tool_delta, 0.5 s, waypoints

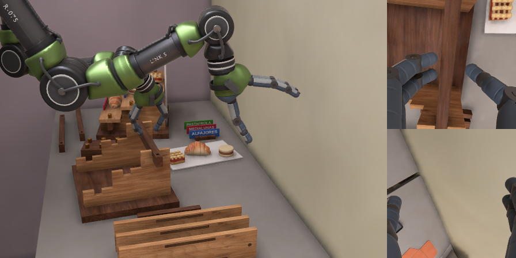R 169 381 1048, 76 65 1, 65 -76 1, 126, tips 0 -75 146, 12 74 147, -12 74 147. L -141 558 1419, -8 98 21, 95 1 31, 35, tips 0 26 145, 12 -26 147, -12 -25 146. Base. Camera 753, 0 37 93, 100 0 0

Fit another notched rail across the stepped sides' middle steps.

R500500499i500500500m500500500 L682541491446520481501t500500500i500500500m500500500 B500500500
